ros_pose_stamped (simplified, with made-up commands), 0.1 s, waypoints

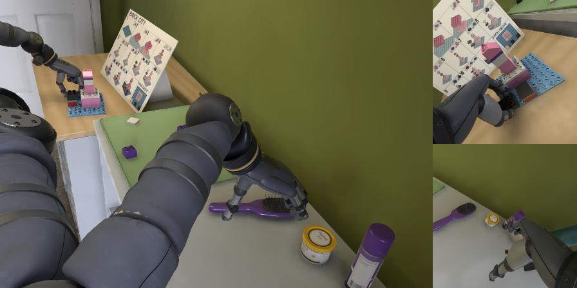R 370 -450 1051, 0 0 -100, 88 -48 0, 96, tips 15 -12 123, 21 106 124, 4 106 125, -13 107 122, -28 104 102. L 505 542 825, 1 0 -100, -90 44 -1, 26, tips 15 -23 124, 24 -64 125, 7 -64 124, -10 -43 56, -22 -42 51. Base. Camera -37 -701 1492, 62 56 -56, 71 -70 9
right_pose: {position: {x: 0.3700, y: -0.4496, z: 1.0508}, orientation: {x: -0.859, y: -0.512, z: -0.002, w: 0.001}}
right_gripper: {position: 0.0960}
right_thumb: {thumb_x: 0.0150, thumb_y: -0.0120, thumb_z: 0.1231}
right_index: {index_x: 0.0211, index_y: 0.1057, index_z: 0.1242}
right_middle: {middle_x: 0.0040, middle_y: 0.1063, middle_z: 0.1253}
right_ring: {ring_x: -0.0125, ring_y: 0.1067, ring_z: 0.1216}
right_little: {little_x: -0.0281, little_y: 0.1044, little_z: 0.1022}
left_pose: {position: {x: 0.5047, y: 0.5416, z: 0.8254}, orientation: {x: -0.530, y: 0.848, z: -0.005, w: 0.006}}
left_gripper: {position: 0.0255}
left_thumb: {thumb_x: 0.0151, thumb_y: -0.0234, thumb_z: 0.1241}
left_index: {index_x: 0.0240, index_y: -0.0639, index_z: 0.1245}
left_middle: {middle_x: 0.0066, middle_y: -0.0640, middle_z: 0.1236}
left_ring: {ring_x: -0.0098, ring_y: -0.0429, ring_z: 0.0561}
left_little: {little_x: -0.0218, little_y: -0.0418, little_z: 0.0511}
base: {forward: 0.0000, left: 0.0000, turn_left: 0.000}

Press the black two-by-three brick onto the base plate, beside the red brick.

right_pose: {position: {x: 0.3700, y: -0.4497, z: 1.0505}, orientation: {x: -0.859, y: -0.512, z: -0.002, w: 0.001}}
left_pose: {position: {x: 0.5044, y: 0.5422, z: 0.8245}, orientation: {x: -0.529, y: 0.849, z: -0.005, w: 0.005}}
left_gripper: {position: 0.0300}
left_thumb: {thumb_x: 0.0151, thumb_y: -0.0203, thumb_z: 0.1243}
left_index: {index_x: 0.0239, index_y: -0.0671, index_z: 0.1246}
left_middle: {middle_x: 0.0067, middle_y: -0.0667, middle_z: 0.1238}
left_ring: {ring_x: -0.0100, ring_y: -0.0427, ring_z: 0.0559}
left_little: {little_x: -0.0212, little_y: -0.0409, little_z: 0.0517}
base: {forward: -0.0005, left: 0.0000, turn_left: 0.000}
